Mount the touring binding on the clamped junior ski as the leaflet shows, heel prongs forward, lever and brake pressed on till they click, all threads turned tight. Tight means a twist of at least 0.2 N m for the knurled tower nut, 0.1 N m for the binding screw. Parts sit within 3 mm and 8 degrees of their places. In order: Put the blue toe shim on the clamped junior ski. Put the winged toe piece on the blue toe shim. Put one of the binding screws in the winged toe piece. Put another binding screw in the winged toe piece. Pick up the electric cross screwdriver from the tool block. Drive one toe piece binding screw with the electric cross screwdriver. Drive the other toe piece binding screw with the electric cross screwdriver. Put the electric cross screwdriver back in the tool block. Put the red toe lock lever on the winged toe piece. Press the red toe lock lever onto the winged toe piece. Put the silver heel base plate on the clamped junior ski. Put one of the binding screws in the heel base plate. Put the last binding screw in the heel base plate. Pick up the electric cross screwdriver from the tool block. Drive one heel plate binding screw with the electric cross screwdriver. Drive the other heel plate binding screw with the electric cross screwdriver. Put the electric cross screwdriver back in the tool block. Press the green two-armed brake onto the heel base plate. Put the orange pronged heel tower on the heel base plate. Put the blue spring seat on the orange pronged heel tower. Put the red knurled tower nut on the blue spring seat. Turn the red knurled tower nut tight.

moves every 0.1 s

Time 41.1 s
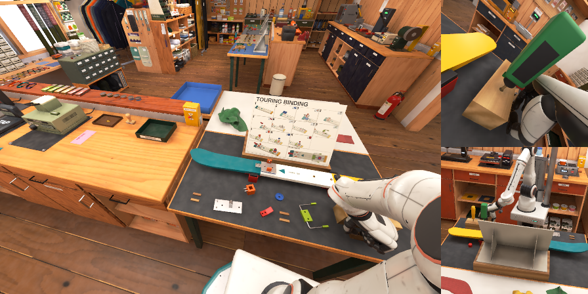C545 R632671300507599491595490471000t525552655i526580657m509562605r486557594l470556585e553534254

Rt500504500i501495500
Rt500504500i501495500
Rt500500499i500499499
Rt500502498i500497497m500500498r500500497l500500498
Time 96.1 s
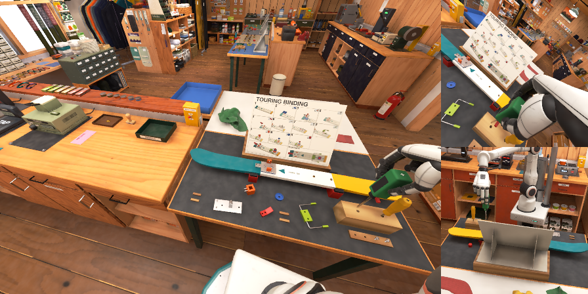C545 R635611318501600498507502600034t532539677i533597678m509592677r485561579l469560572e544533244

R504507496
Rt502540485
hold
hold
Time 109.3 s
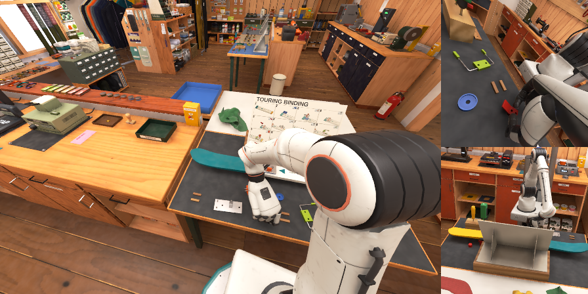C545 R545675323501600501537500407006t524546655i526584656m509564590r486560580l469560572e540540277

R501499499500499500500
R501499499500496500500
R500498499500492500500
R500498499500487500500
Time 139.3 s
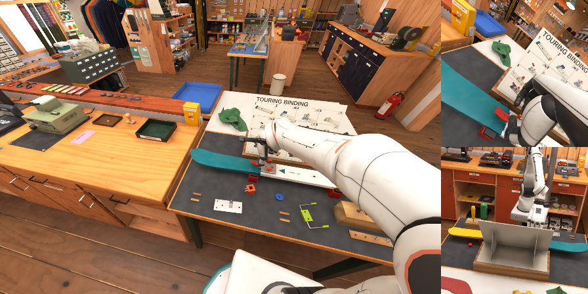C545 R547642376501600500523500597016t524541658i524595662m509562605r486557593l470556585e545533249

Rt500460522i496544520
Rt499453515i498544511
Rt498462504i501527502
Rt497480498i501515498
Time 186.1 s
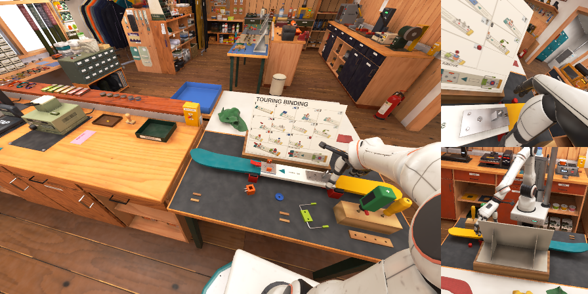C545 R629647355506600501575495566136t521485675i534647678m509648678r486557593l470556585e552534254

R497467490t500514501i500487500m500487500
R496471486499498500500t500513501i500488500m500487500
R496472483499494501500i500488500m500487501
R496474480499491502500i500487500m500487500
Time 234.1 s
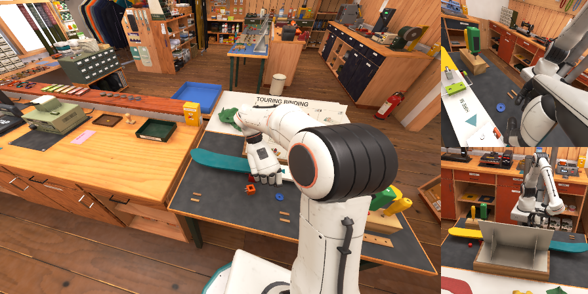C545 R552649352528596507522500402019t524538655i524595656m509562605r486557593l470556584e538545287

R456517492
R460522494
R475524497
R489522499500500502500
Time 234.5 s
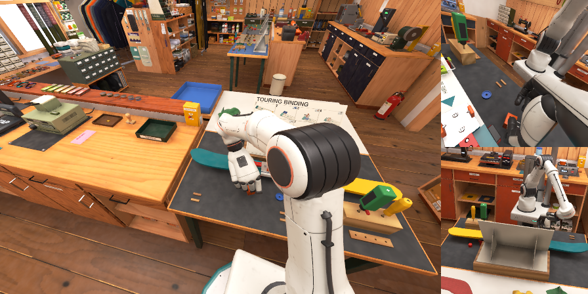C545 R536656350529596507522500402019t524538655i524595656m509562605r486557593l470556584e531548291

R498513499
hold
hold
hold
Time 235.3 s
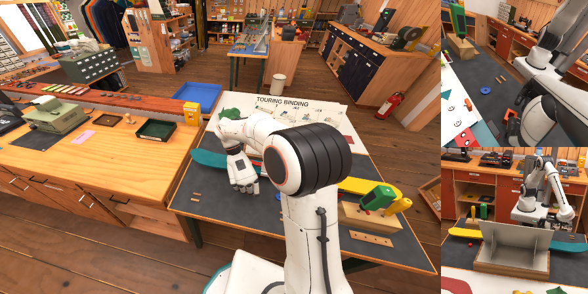C545 R535662350527596507522501402019t524538655i524595656m509562605r486557593l470556584e531549292

R501518500
R501512499
R501505499
hold
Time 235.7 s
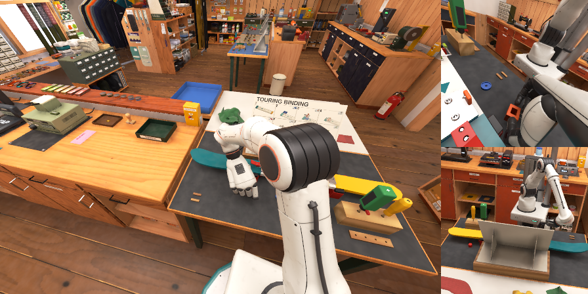C545 R535669350527596506522500402019t524538655i524595656m509562605r486557593l470556584e530551295

R500499499
Rt500504500i500497500
Rt500506500i500495500
hold
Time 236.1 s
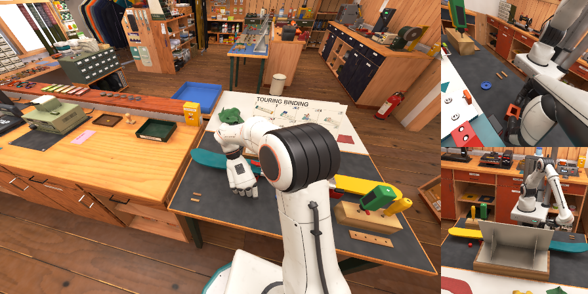C545 R534669350527596507522501402015t524541655i524593657m509562605r486557593l470556584e530551295

Rt500499500i501495500
Rt500500499i500498499m500500499
Rt501503498i501495498m500500496r500500496l501500497
Rt501507497i501494497m500499495
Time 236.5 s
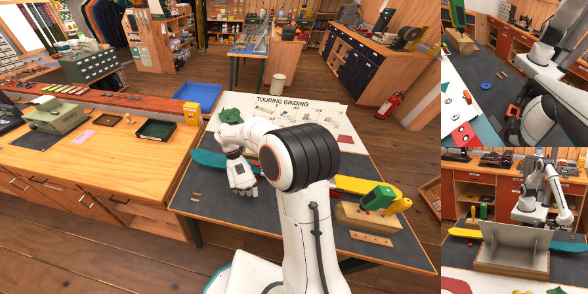C545 R534669350527596507522501402014t524541654i525591656m509562603r486557592l470556583e530551295

Rt501506498i501495498m500500495r500500496l501501496
Rt501507498i501494498m500500495r500500496l501501496
Rm500500496r500500496
Rt501508498i501493498m500500496r500501496l500501497
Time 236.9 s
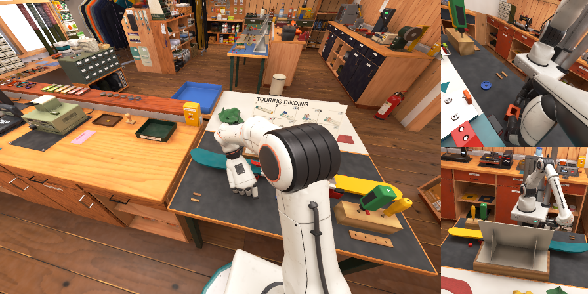C545 R534669350527596507522501402013t524541654i525591656m509561597r486557587l470557578e530551295

R501498499i501493497m500500496r500501496l500501497
R501491499500501500500
R502482499500502500500i501492497m500500496r499501496l500501497
R509472500500504500500
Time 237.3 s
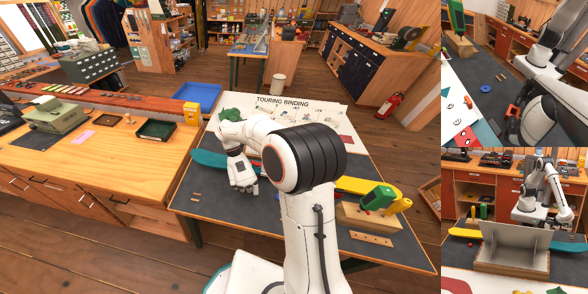C545 R535663350527596506520501402013t524542655i525590657m509562592r486558582l469558575e531550293

R520467501500505500500m500501497r499501497l500501497
R533467503500506500500
R543472504500507500500m500502498r500502498
R548476505500508499500
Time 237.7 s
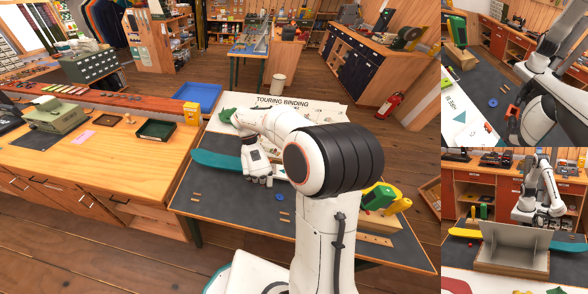C545 R547651351526596505512501401014t525541655i525590657m509563590r486559580l469559573e537546289

R550478505500508499500
R551480504500507499500
R551481504500507498500
R552481504500508498500
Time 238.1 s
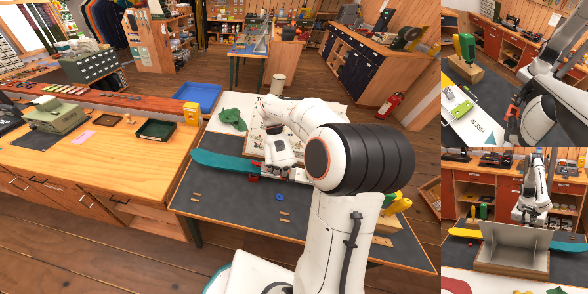C545 R572641354527596501499502400014t525541655i525590657m509564589r486560580l469559572e546545289

R552483505500507499500
R553483505500507499500
R551484504500507498500
R551485504500507498500
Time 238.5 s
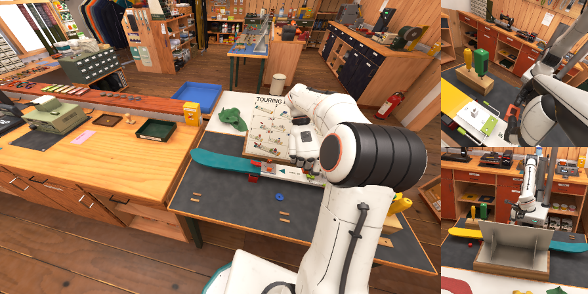C545 R594634356526596498488502401014t525541655i525590657m509564589r486560580l469559572e554548292

R551486504500507498500
R553489504500507498500
R549494504500506499500
R536504503501504499500
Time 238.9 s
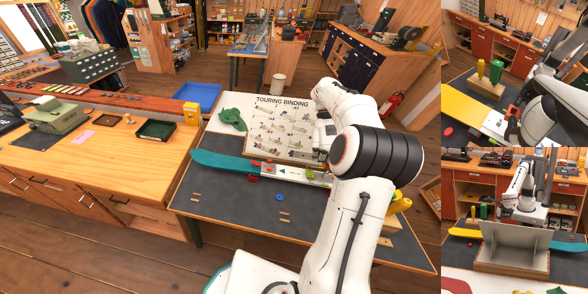C545 R616630357526596495478501402014t525541655i525590657m509564589r486560580l469559572e564554297

R521512501501502498500
R508509500
R501502500500500499500
R499499499
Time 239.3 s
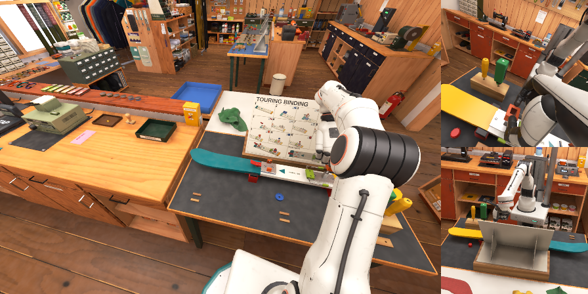C545 R619634358527596495477502403014t525541655i525590657m509564589r486560580l469559572e567557299

hold
R500500499
R500504499500499500500
R500508499
R500507499500499500500
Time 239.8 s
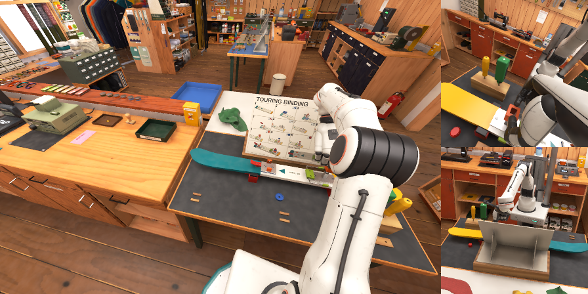C545 R619636358527596495478501403014t525541655i525590657m509564589r486560580l469559572e567557300

R500504498
R500508498
R500514499
R500519499
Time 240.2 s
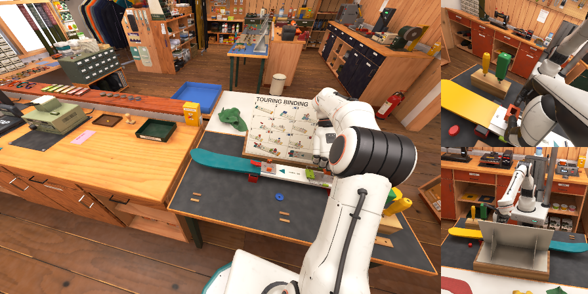C545 R619641358527596495478501402014t525541655i525590657m509564589r486560580l469559572e567557300

R499519499
R499518499
R500515499
R500508499
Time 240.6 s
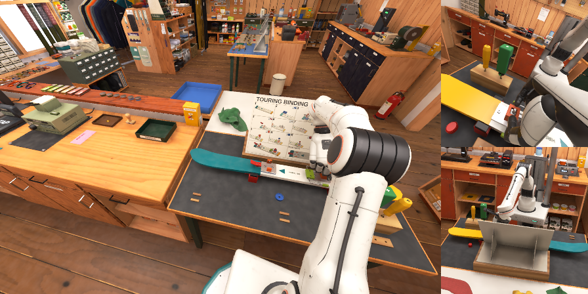C545 R619649358527596495478501402014t525541655i525590657m509564589r486560580l469559572e568559302

R500502499
hold
R500499499
hold
R500501499
R500503499t500506498i501495498r500501500
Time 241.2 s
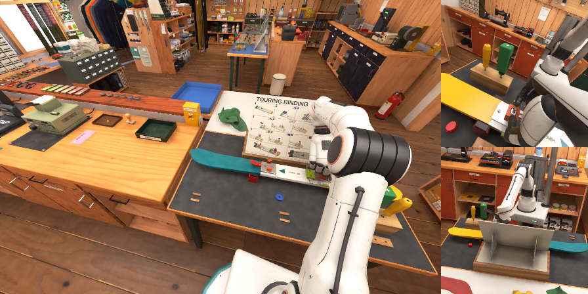C545 R619649358527596495478502402014t525541655i525590657m509564589r486560580l469559572e568559302

R500503499t500502499i500498499
Rt500499500i500501500r500499500
Rt500498500i500501500r500499500
Rt500497500i500502500
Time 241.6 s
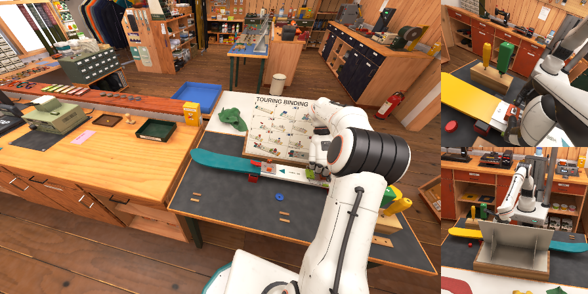C545 R619650358527596496478502402016t525541655i524591657m509564589r486560580l469559572e568559302

Rt500497500i500503500
Rt500497500i500503500
Ri500503500m500500501l500500501
Rt500499500m500499507r500497504l500499502
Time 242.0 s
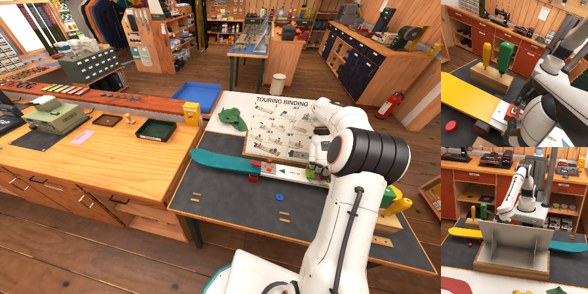C545 R619651358527596495478502402021t524537655i524595657m509564589r486560580l469559572e568559302

Rm500497510r500498509l501497507
R500498499t500501500m500498511r500499507l501498505
R500494499m500500508r500500505l501497505
R500489499i500499500m500501506r500500503l501498504
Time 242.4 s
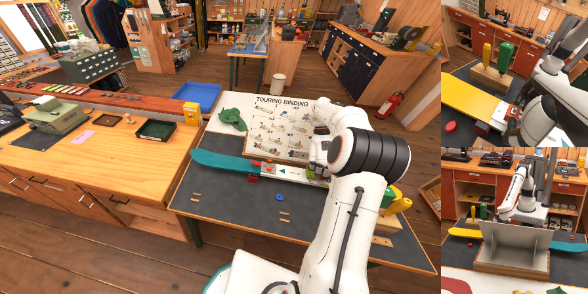C545 R619650358527596495478502402020t524538655i524596657m509561601r486557588l469556579e568559302

R500482499l501498504
R500477499m500500502r500500503
R500477499r500500503l500500502
R500482499r500500503l500501502
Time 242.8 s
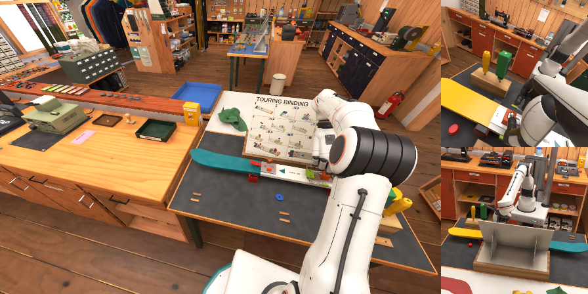C545 R619642358527596496478502402019t525538655i524595657m509562605r486557591l470554583e567557300

R500490499
hold
R500500499
hold
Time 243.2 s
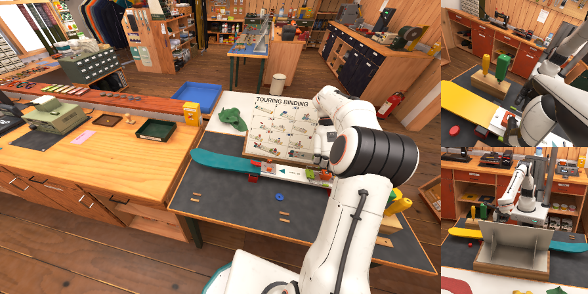C545 R619638358527596496478502402019t525538655i524595657m509562605r486557593l470555584e567557300

R500500499500499500500t499499500i499501500
R500499499500495501500
R499498498501490502500
R497494496501487503500i500501500
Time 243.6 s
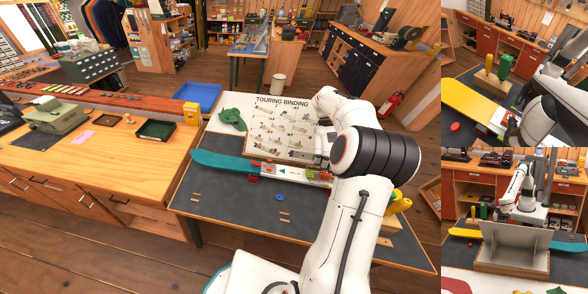C545 R619639358526597498486502401020t524537655i524596657m509562605r486557593l470555584e566555298

R492492494500485503500
R483498492500483503500
R475506489500483503500
R471510488499483503500
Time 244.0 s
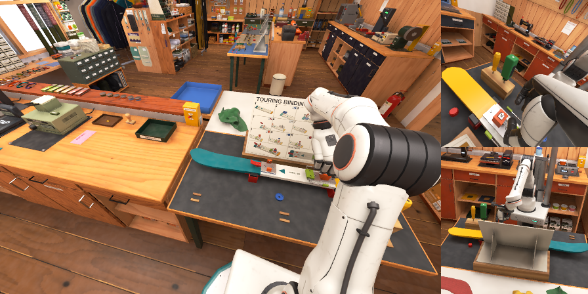C545 R612639355521598504511502401021t524537655i524596657m509562605r486557593l470555584e560548290

R472511489499483504500
R473513489498483504500
R473514489498483504500
R472514489498483504500
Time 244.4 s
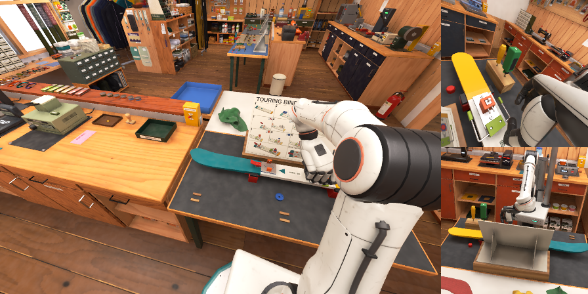C545 R599645351515599507537501407021t524537655i524597657m509562605r486557593l470555584e553542283

R472513489498484504500
R473513490498484503500
R473514490498483503500
R473515490498483503500
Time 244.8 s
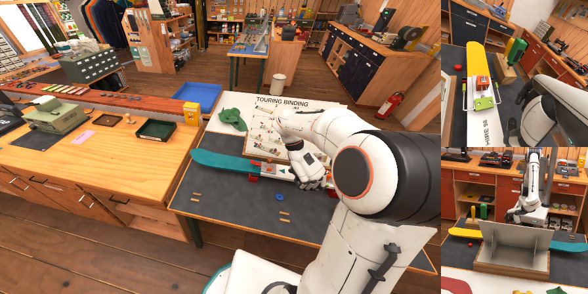C545 R588650348509599506556500417021t524537655i524597657m509562605r486557593l470555584e548539276

R474515491498483503500
R475515491497484503500
R475516491497484503500
R476519492497483503500
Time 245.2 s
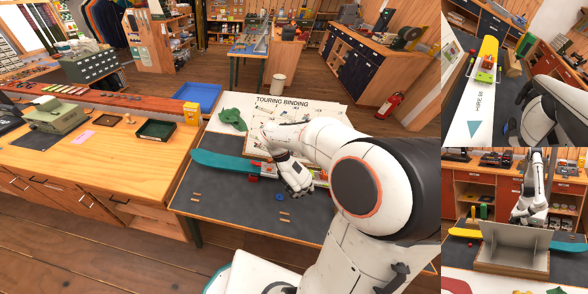C545 R575659344504600503578499437021t524537655i524597657m509562605r486557593l470555584e545538272

R479519494497485503500
R486520495498489502500
R493518497499494501500
R498511498500497501500
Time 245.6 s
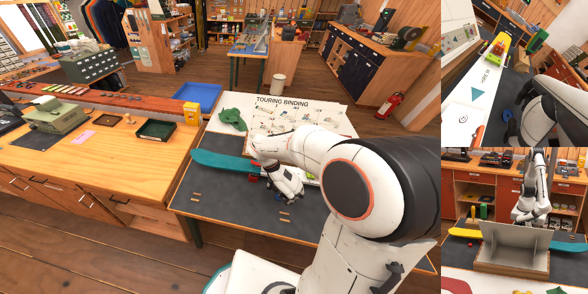C545 R568668342501600500588499452021t524537655i524597657m509562605r486557593l470555584e543538274

hold
hold
hold
hold
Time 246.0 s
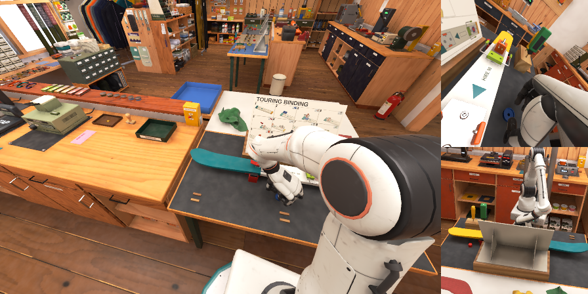C545 R568669342501600501588500453021t524537655i524597657m509562605r486557593l470555584e543538274

R501508500
R501515500
R500515499
R500510499
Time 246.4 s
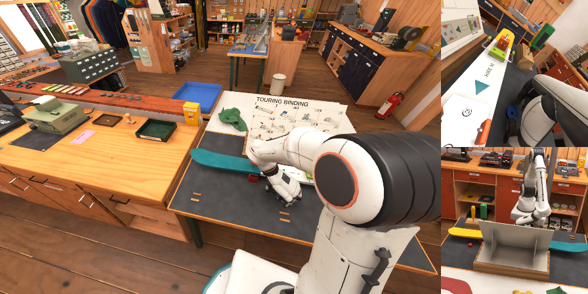C545 R568674342501600500588500453021t524537655i524597657m509562605r486557593l470555584e542540277

hold
R501501499
hold
Rt501506500i501495500
